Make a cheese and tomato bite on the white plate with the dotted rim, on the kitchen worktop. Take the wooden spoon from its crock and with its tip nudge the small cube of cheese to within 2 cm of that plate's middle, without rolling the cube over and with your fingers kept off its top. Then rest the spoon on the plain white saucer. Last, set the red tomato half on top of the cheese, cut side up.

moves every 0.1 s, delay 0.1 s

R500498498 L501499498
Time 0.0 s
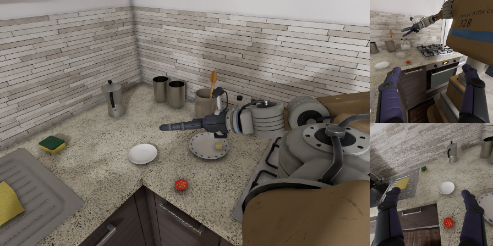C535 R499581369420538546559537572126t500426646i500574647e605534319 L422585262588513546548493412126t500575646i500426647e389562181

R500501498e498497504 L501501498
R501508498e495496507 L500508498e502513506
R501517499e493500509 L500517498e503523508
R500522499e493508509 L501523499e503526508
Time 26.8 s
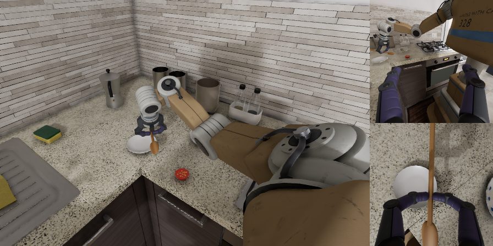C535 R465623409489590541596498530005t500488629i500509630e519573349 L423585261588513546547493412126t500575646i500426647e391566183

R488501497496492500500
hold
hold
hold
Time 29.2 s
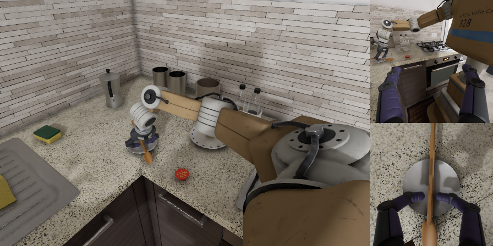C535 R458633407481589541591500542030t500475630i500521631e521565354 L423585261588513546547493412126t500575646i500426647e392566183

R511469489502500501500
R524478478505500502500
R535490467507499503500e546504505
R540497463507499503500e550498504
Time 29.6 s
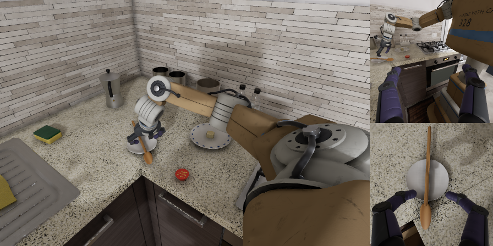C535 R465623400478586547591500542058t500462637i500537637e530564356 L423586261588513546547493412126t500575646i500426647e392566183

R543500460507499503500e547493501
R542501459507498503500e543491498
R542502459508498503500
R538501463507499503500
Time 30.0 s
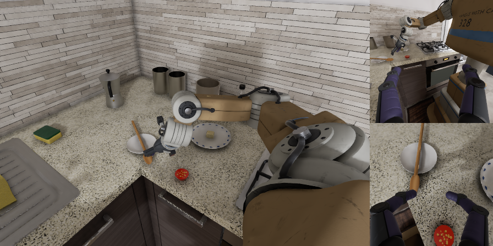C535 R482623384472578556590500544058t500462637i500537637e552561357 L423586261588513546547493412126t500575646i500426647e391566183

R534501467506499503500
R527501473505499502500
R521500480504500502500
R512499489
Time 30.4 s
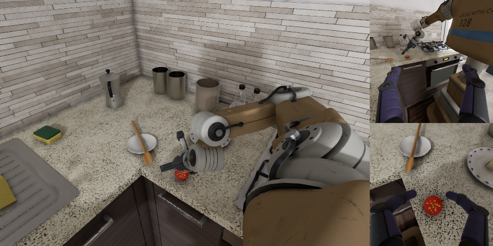C535 R495623372468571562589500545058t500462637i500537637e563558355 L423586262588513546547493412126t500575646i500426647e391566183

R505499495
hold
hold
hold
R500507497e512496498
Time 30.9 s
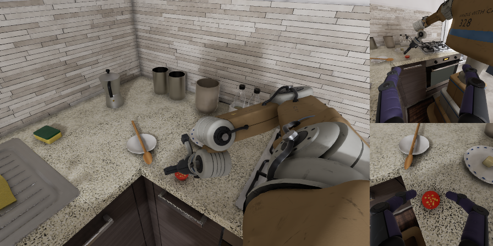C535 R497623370468571563589500545058t500462637i500537637e565558354 L423586262588513546547493412126t500575646i500426647e391566183

R499513496500499500500e521491494
R500513498e520492493
R500512500e513499494
R500512501
